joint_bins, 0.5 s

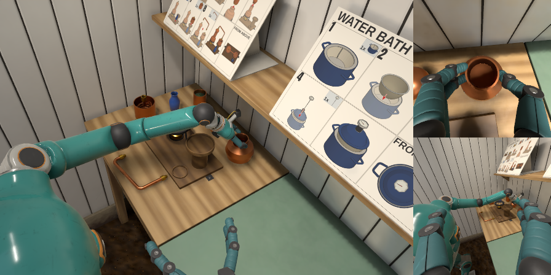R joints 49 60 51 129 -46 77 -87, 311 -222 415, 21 98 -6, 97 -22 -10, 126, tips 0 -75 146, 12 74 147, -12 74 147. L joints 85 39 -27 75 37 -75 115, 768 173 90, 66 -10 -75, -15 -99 -1, 50, tips 0 35 145, 12 -33 147, -12 -33 147. Torso joints 376. Base. Camera 149 -467 966, 42 57 -71, 83 -55 5

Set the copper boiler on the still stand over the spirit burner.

128 129 128 128 128 128 128 255 128 128 128 128 128 128 128 128 128 134 132 125 128 133 125 129 72 128 128 128 128 128 128 128 128 128 128 128 128 128
